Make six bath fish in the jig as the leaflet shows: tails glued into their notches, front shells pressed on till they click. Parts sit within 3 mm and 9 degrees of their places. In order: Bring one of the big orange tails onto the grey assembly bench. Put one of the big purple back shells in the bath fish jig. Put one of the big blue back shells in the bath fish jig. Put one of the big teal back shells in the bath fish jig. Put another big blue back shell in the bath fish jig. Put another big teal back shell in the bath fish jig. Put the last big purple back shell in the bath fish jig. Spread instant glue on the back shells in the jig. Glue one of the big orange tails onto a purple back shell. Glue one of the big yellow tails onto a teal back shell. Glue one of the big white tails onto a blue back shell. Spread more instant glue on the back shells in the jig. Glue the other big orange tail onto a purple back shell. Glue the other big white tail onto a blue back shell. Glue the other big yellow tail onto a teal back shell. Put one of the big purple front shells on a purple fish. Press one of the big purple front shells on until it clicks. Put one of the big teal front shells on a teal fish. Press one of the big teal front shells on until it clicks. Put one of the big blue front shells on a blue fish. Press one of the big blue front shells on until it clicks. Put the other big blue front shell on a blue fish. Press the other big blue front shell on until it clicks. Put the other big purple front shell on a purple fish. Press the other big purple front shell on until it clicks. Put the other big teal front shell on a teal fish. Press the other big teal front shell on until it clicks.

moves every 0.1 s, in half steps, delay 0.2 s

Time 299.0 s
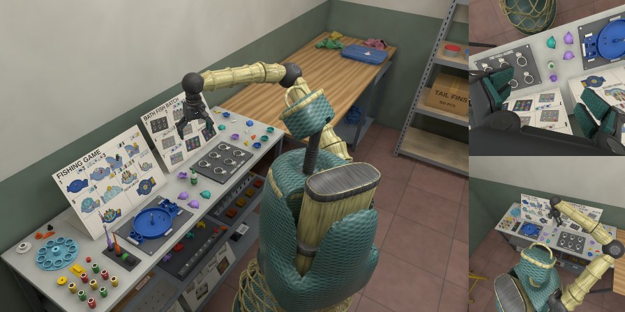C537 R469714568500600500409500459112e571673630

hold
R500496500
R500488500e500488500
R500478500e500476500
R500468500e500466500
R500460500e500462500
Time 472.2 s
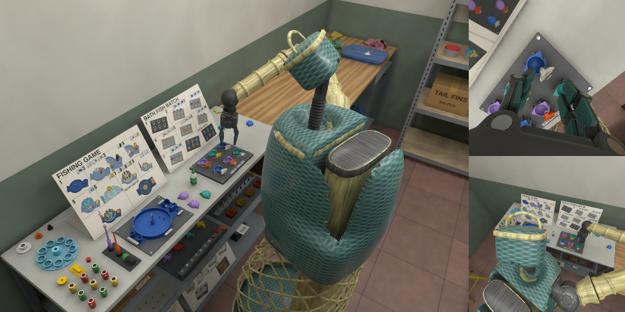C537 R505760626500600499599500488054e606654674

R501500584502574499500e523502501
R501500584502574499500e519502500
R502498581500574500500e519500500
R502498579500574500500e515500500
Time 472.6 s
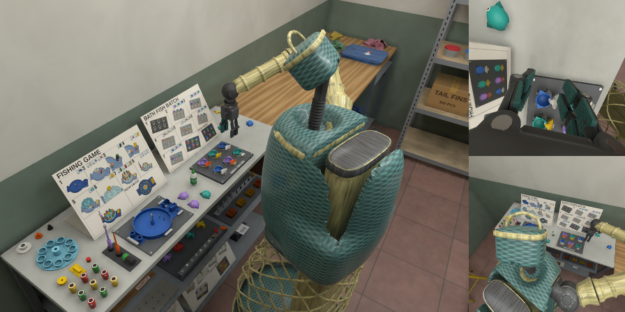C537 R505760648500600500571500430054e613655674

R502500581502576499500e508500500
R503502583502576499500e506500500
R501500584502574499500e502500499
R501500584502574499500
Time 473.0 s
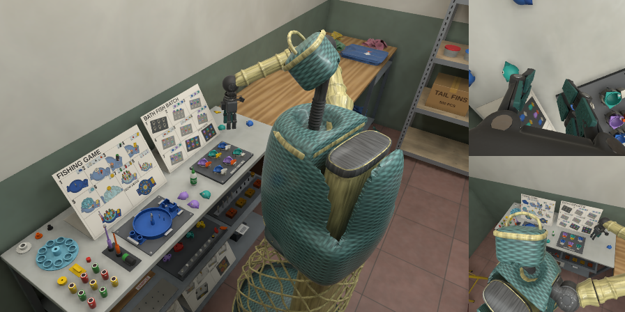C537 R505760664500600499528499404054e616656675

R501498584500574500500e498502501
R499498584500574500500e494504502
R498500587502574499500e485500500
R491500586502574499500e475502501
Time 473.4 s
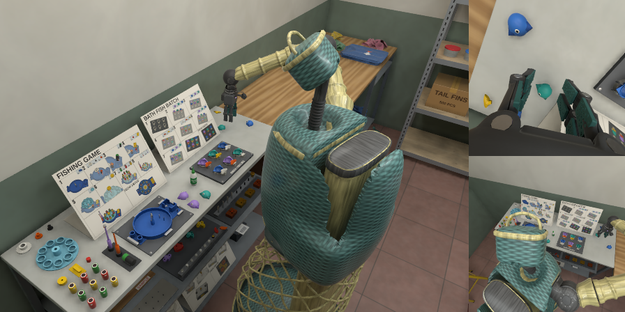C537 R505760686500600499463499407054e616656675

R483498587502574499500e465502501
R470500587502574499500e448506500
R456502589502574499500e433514500
R443506587502574499500e418520498
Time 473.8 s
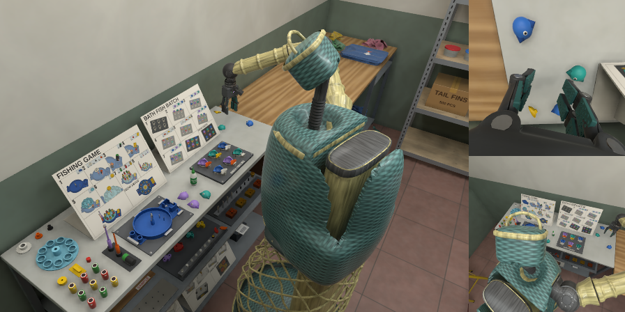C537 R504760705500600499418499442054e611657675

R438512582502572499500e408526495
R447526565503560501500e419532496
R459534544503546501500e438534496
R475530527503532501500e457524497
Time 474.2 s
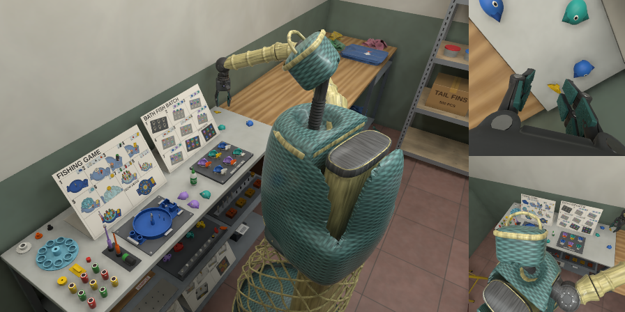C537 R493761725500600499400500496054e593661675

R486522515503518501500e477516499
R493510504502508499500e494512500
R497502499502502499500e500504500
R499500498e502498499
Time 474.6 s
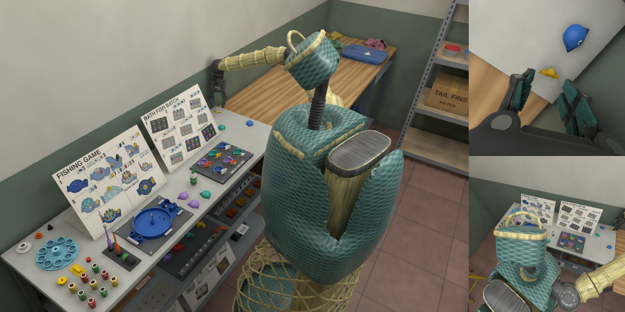C537 R487768732500600499403500523054e583668674

Re502498499
hold
hold
R500518500
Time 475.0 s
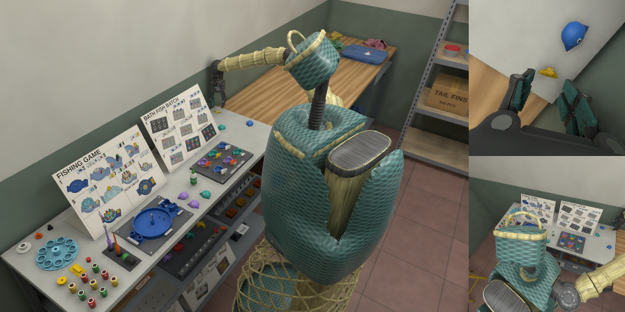C537 R486768732500600500403500524054e583668674

R501536502
R498540501
R500532500
R502522499
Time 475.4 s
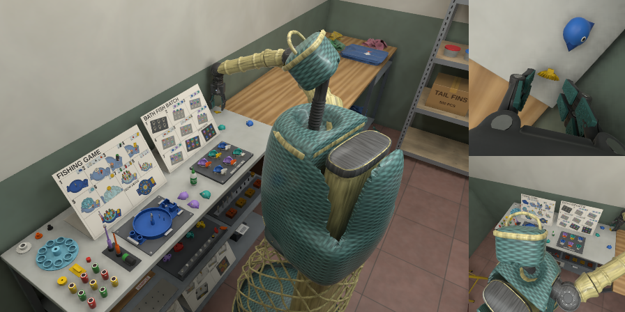C537 R486774733500600500403500524054e582670674

R499516498
R499508498
hold
hold
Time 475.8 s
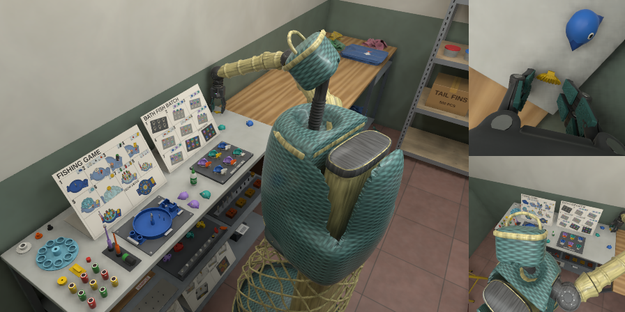C537 R486778733500600500403500524054e580673674

R500504500500500500490
R500504500500500500490
R500504500500500500488
hold
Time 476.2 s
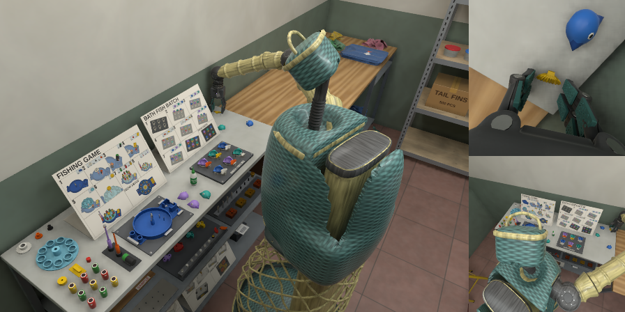C537 R486778733500600500403500524054e580673674

hold
R499504498500500500493
hold
R499504498500500500504
hold
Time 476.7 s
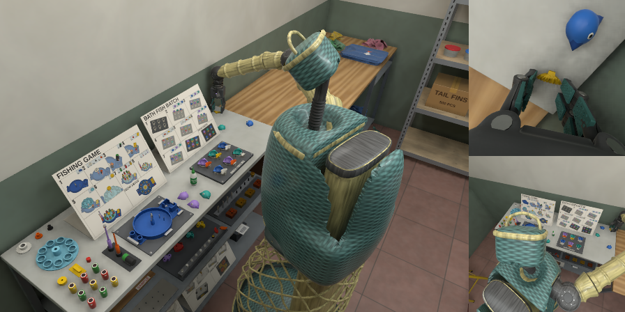C537 R486778733500600500403500524047e580673674

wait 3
R499494498
R501478497500498500500
R503454495500492500500e516476499
R503436489500480500500e521470500
R508430470500458500500e535460499
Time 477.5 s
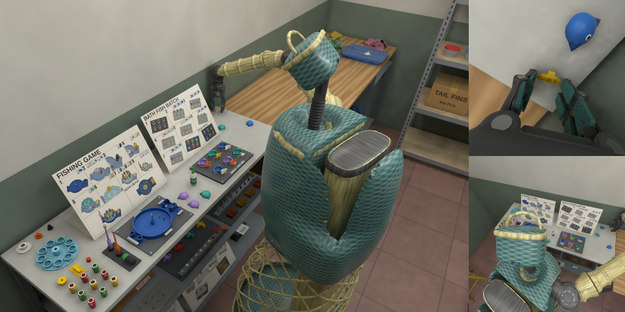C537 R486775733500600500402500522047e581671674

R514438452499436498500e551462501
R520456437498426501500
R524476428498424501500
R524490423499424498500e551484503
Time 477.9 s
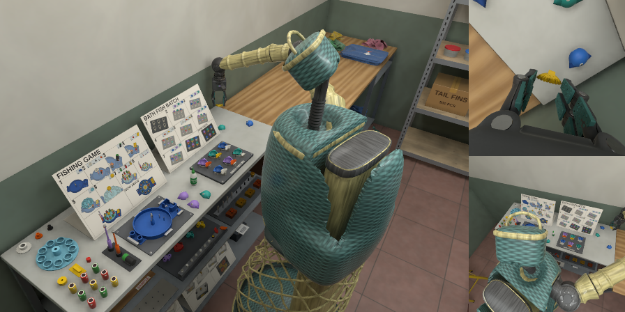C537 R488762727500600501400500492047e589663674

R524496423499426498500
R525498425497426499500
R526498427497424499500e543498503
R524500428497424499500e541504504
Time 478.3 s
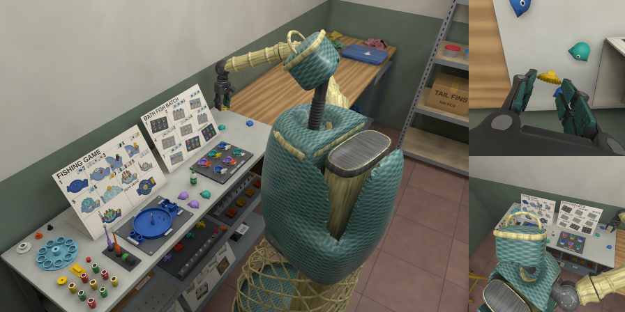C537 R494759710500600501421500439047e601658675

R522502430498424501500e536500501
R521502433500426500500e532500501
R521500433500426500500e530504501
R521498433497426499500e528506502
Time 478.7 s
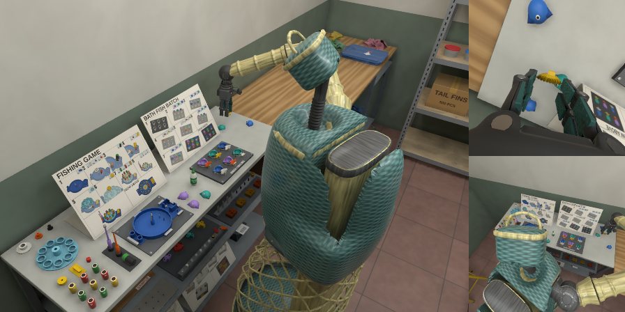C537 R500759693500600500475500403047e610658675

R522498435497426499500e528506502
R522500437500426500500e523504501
R522502435500424500500e521504500
R521500433499424498500e519504500
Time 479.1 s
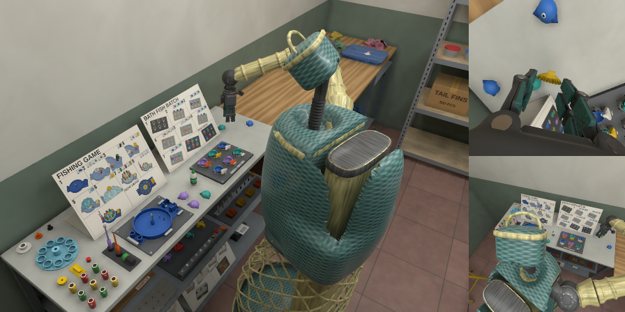C537 R505759678500600500532500405047e617658675

R522500435499426498500e519504500
R520498435498426501500e516502499
R521500433498426501500e515504500
R523500432499426498500e513502500
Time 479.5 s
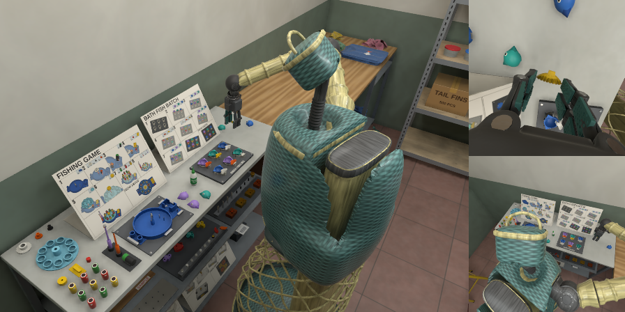C537 R510759664500600501579501439047e622659675

R522500430499426498500e506502500
R522498428498426501500e508502500
R523498426498426501500e506500500
R526500423500426500500e502500499
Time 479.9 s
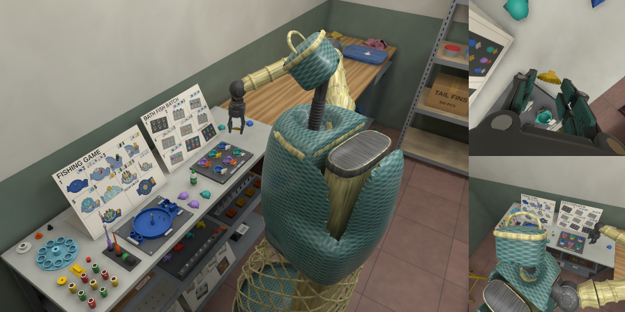C537 R515759648500600501600500492047e624659675

R527502418500426500500e496500499
R526504416499426498500e490500501
R526506416497428499500e484500501
R524512428497438499500e482504502
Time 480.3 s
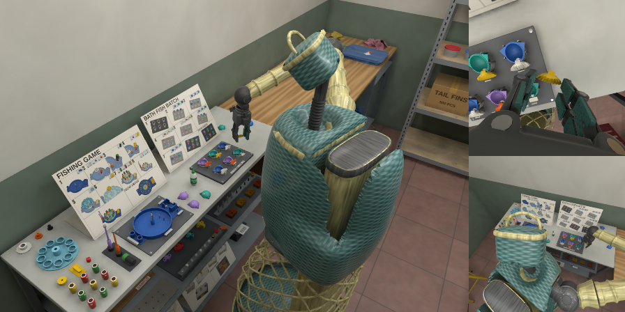C537 R521759631500600501588500548047e625659675

R520518442498452501500e484506503
R513516460500468500500e484506503
R509512474500482500500
R504506486500492500500
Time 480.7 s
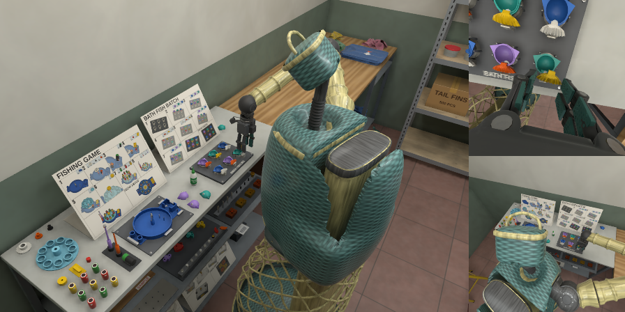C537 R526762616500600500559500581047e621660676

hold
hold
hold
R498514501
R498528501499500498500
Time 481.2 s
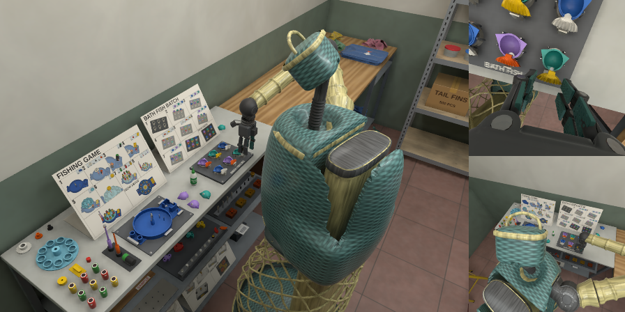C537 R526763614500600500554500584047e619660676

R499528498
R499522498
R500516500
R500510500
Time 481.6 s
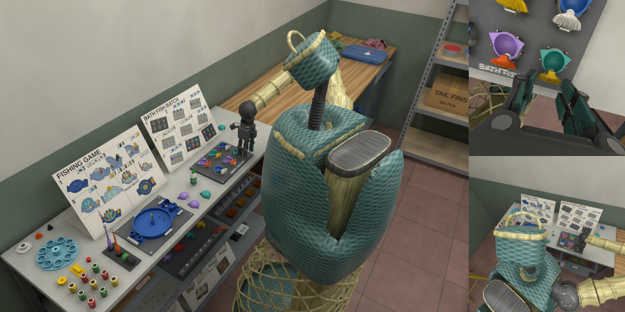C537 R526768614501600500554500584047e617662676

R500506500
R500504500e503510503
hold
R499502498500500500511
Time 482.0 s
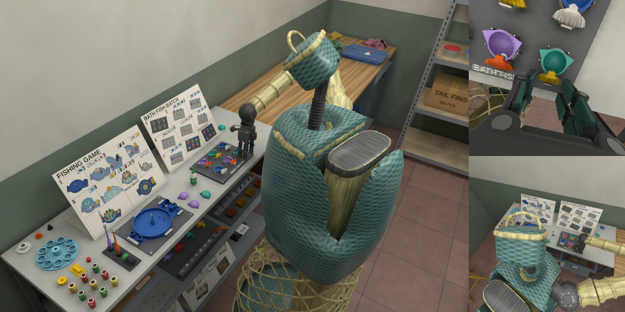C537 R526771614501600500554500584047e616663677

hold
hold
hold
hold
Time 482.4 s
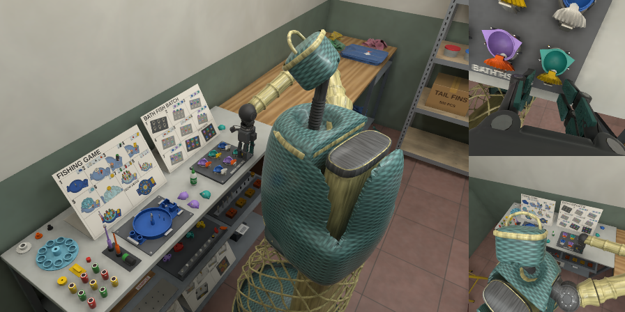C537 R526771614500600500554500584058e616664677

hold
R500488500
R497474499
R493456490
R483444478500500500510e487472492
